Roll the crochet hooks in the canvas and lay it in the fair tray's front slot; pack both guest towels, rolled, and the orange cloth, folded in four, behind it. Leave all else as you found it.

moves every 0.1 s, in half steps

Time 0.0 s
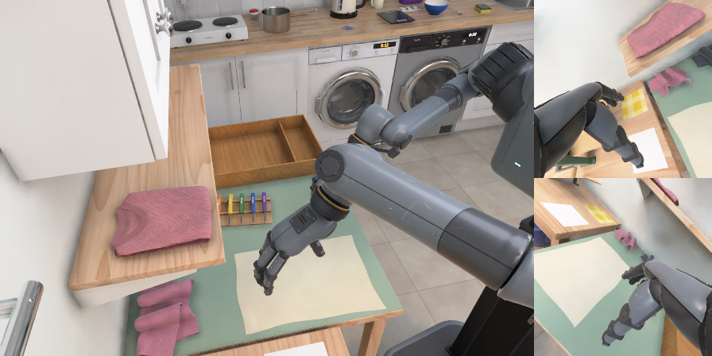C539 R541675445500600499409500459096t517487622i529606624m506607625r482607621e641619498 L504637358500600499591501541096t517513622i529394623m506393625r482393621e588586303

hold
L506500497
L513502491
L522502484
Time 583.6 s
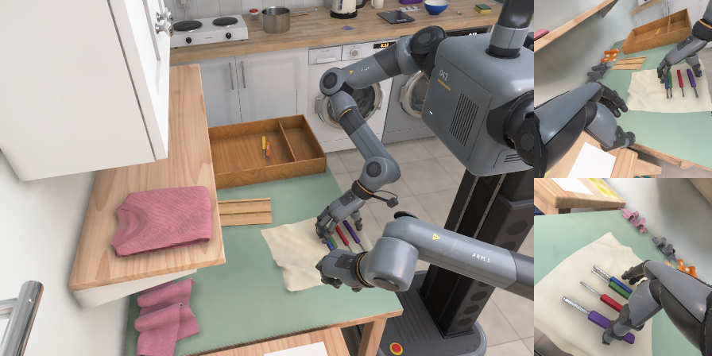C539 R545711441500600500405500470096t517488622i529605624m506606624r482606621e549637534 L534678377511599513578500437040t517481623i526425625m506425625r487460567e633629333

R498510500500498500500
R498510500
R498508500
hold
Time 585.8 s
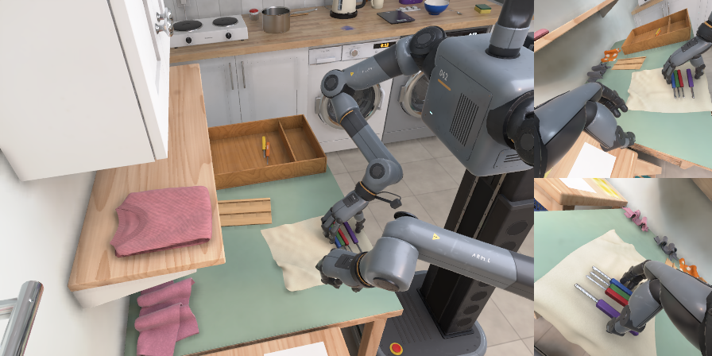C539 R548713442500600500405500469072t517503624i528592625m506591625r483591621e550639534 L534678377511599513578500437040t517481623i526425625m506425625r487460567e633629333

R504500502i500496500e500500498
R504500502t500504500m500496500r500496500
R504500502i500497500
R504500502t500504500i500496500m500496500r500496500
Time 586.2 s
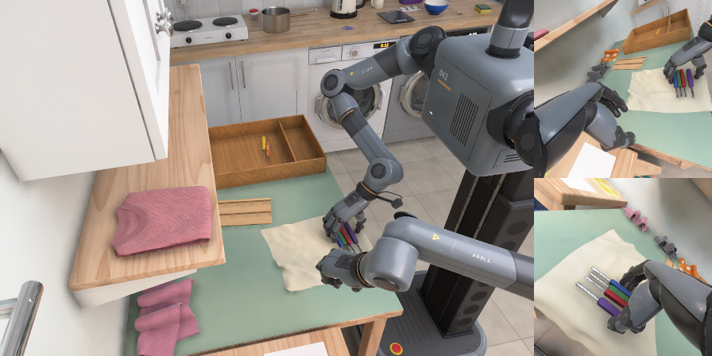C539 R549713442500600500405500469064t517507624i527588625m506587625r484587621e550639534 L534678377511599513578500437040t517481623i526425625m506425625r487460567e633629333

R506500501t500503500
Rt500504500i500496500m500496500r500496500
R504500502i500496500m500497500
R504500502i500499500m500499500
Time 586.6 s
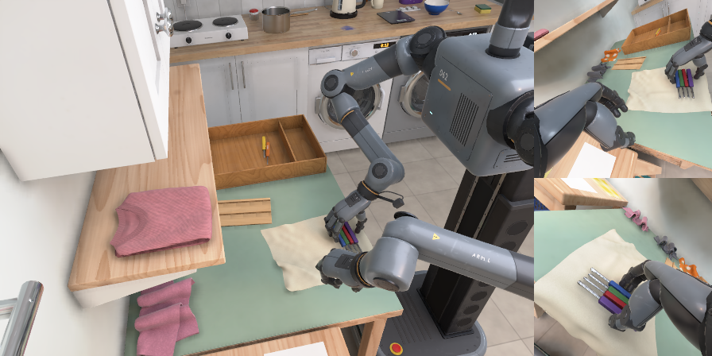C539 R550713443500600500405500469056t517511624i527584625m506583625r484583621e550639534 L534678377511599513578500437040t517481623i526425625m506425625r487460567e633629333

Rt500506500i500498500m500498500
Rt500511499i500495499m500496499
Rt500499500i500499500m500499500
hold
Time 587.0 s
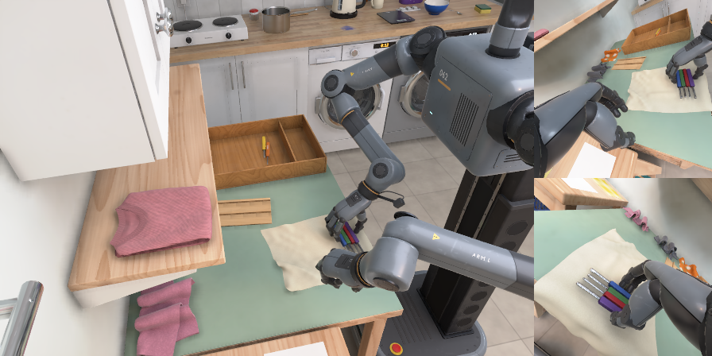C539 R550713443500600500405500469049t517515623i527581625m506581624r484582621e550639535 L534678377511599513578500437040t517481623i526425625m506425625r487460567e633629333

hold
Ri500499500
hold
hold
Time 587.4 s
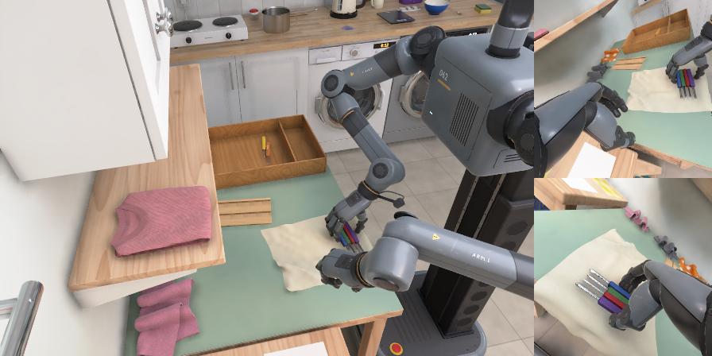C539 R550713443500600500405500469053t517512624i527582625m506581625r484582621e550639535 L534678377511599513578500437040t517481623i526425625m506425625r487460567e633629333

Rt500498500i500502500m500502500r500501500
hold
Rt500497500i500503500m500503500r500503500
hold
hold
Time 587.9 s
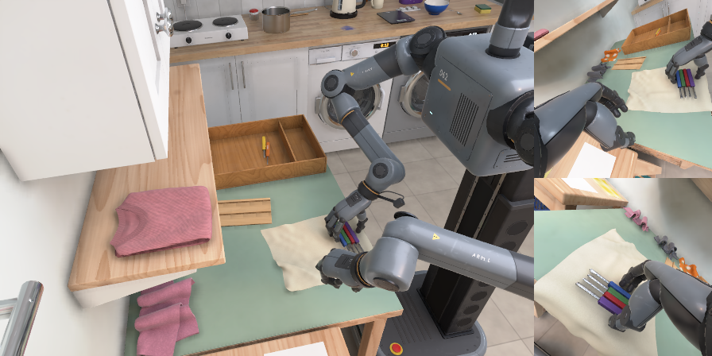C539 R550713443500600500405500469059t517509624i527585625m506585625r484585621e550639535 L534678377511599513578500437040t517481623i526425625m506425625r487460567e633629333

hold
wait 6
R500490500
R500480500
R500468500
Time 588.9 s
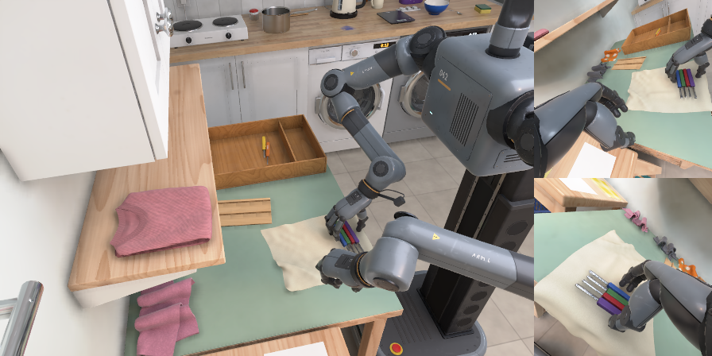C539 R550711443500600500405500469059t517509624i527585625m506585625r484585621e550638535 L534678377511599513578500437040t517481623i526425625m506425625r487460567e633629333

R500460502
R495456509e491476511
R488454517t500502500i500498500m500499500r500498500e492468521
R476460537t500505500e500460542
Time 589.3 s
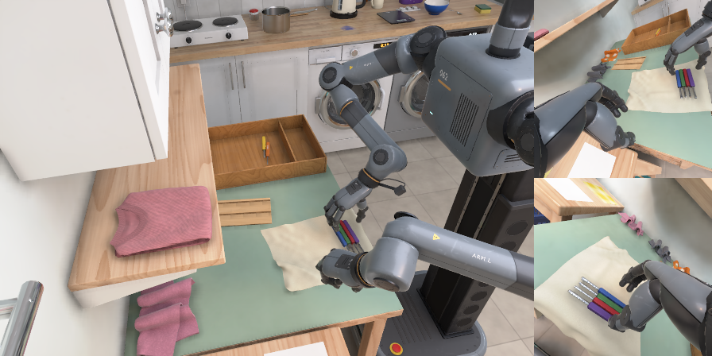C539 R549701445500600500405500469059t517509624i527584625m506584625r484585621e549634538 L534678377511599513578500437040t517481623i526425625m506425625r487460567e633629333

R464470558t500503500m500498500e510450561
R457476569t500502500m500499500r500498500e519444570
R455478571t500505500i500496500m500497500r500497500e528442572
R457478571t501500500i500500499m500499500e533440567
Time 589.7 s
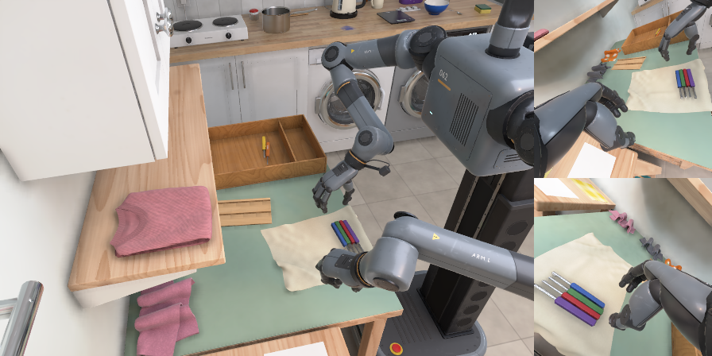C539 R540695459500600500405500469052t517513624i527582625m506583625r484582621e553622553 L534678377511599513578500437040t517481623i526425625m506425625r487460567e633629333

R457478569t500504500i500498500m500498500r500497500
R455478569t500501500i500498500m500498500
R455480571t500502500m500499500r500497500
R455480573t500506499i500496499m500498499
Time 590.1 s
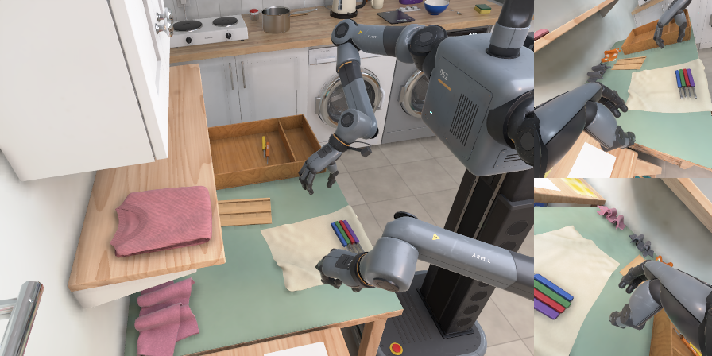C539 R530691474500600500405500469048t517516624i527579625m506580625r485579621e562609566 L534678377511599513578500437040t517481623i526425625m506425625r487460567e633629333

R455478571t500502500i500497500m500496500r500497500
R455480571502502500500t500502500m500498500
R455484571t500499500m500499500r500499500
R455490571500504500500t500501500i500499500
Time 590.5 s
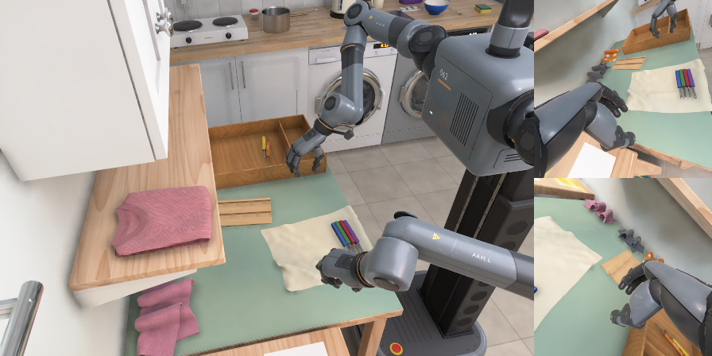C539 R521686489500600500405500470042t517518623i526577625m506578624r485576621e572598573 L534678377511599513578500437040t517481623i526425625m506425625r487460567e633629333

R455496573500508500500t500499500m500498500
R456500575500510500500
R456500575500510500500e523472508
R455500573500510500500
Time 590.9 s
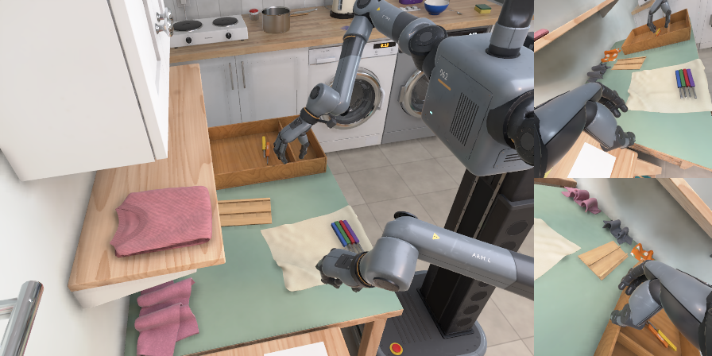C539 R511686506501600500403500476041t517518623i526576625m506576624r485576621e579592576 L534678377511599513578500437040t517481623i526425625m506425625r487460567e633629333

R455498573502510500500
R455500573502508500500
R456500575500508502500
R455500573500508502500
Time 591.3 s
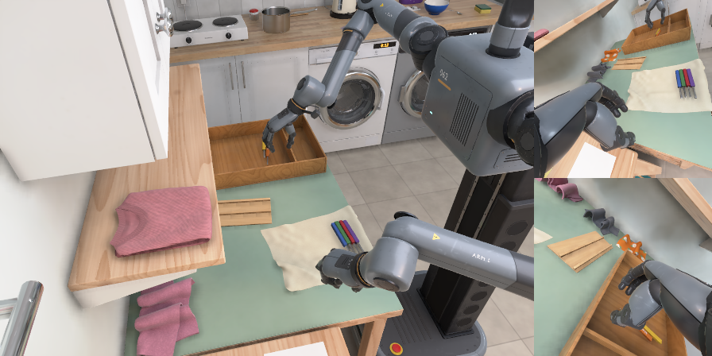C539 R501686522500600500402500482041t517518623i526576625m506576624r485576621e582589577 L534678377511599513578500437040t517481623i526425625m506425625r487460567e633629333

R455500573500510500500
R455498573500510500500
R455498573500508500500
R455498573502508500500
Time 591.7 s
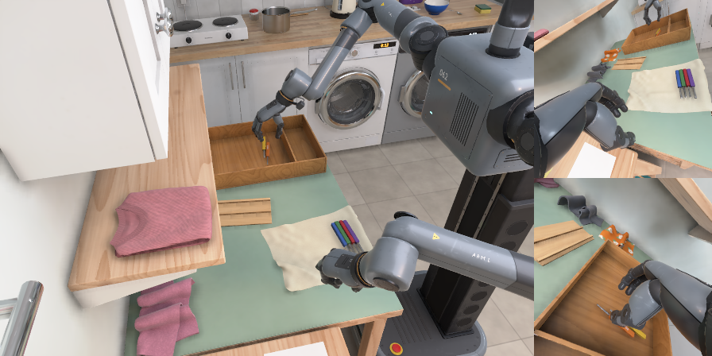C539 R491686538501600500401501489041t517518623i526576625m506576624r485576621e582589577 L534678377511599513578500437040t517481623i526425625m506425625r487460567e633629333

R457500573502510502500
R459504569500510502500
R460512564500508500500
R469532553500506500500
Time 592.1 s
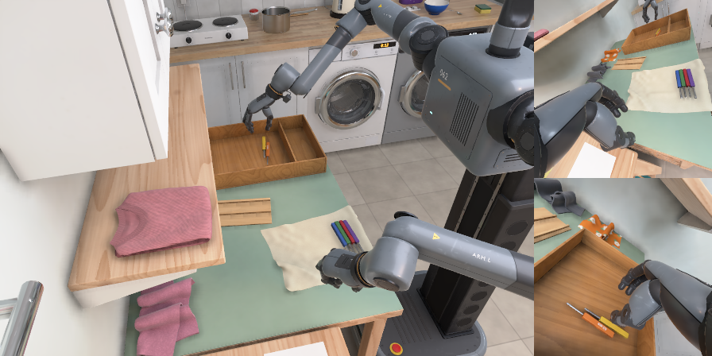C539 R482687553501600500400501496041t517518623i526576625m506576624r485576621e579590575 L534678377511599513578500437040t517481623i526425625m506425625r487460567e633629333

R480550544e473524491
R491560533
R495558525
R498552518
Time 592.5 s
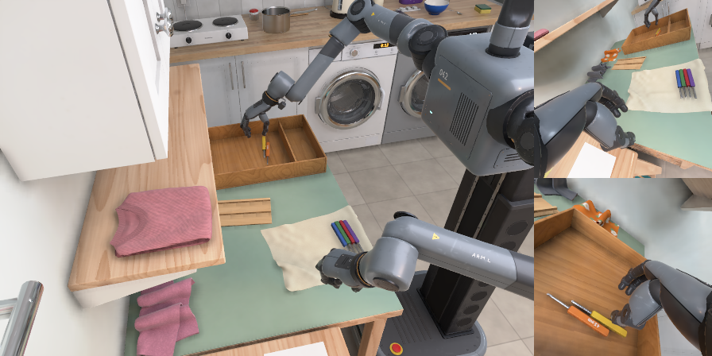C539 R479700561501600500400501497041t517518623i526576625m506576624r485576621e573597574 L534678377511599513578500437040t517481623i526425625m506425625r487460567e633629333

R497542514
R499532510
R499522508
R498510504
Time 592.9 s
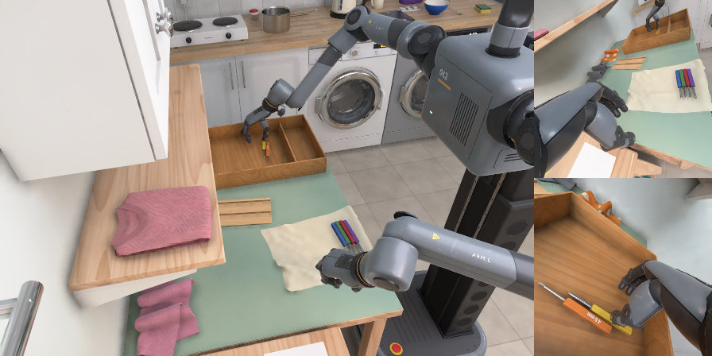C539 R478707564500600500400500497041t517518623i526576625m506576624r485576621e572603573 L534678377511599513578500437040t517481623i526425625m506425625r487460567e633629333

hold
hold
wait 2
R500502500
R498504500
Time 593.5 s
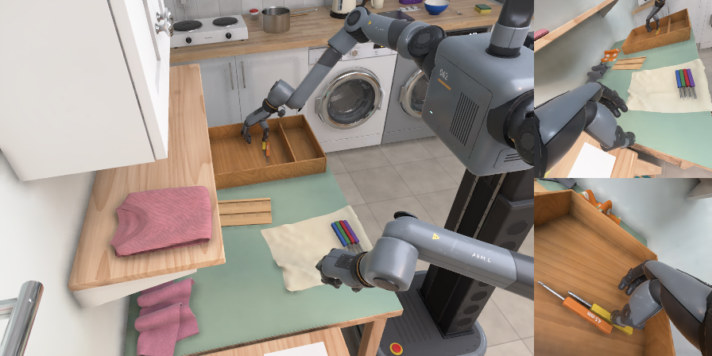C539 R478708564500600500400500497041t517518623i526576625m506576624r485576621e572604573 L534678377511599513578500437040t517481623i526425625m506425625r487460567e633629333

R496506498
R494508499
R496506498
R498504500
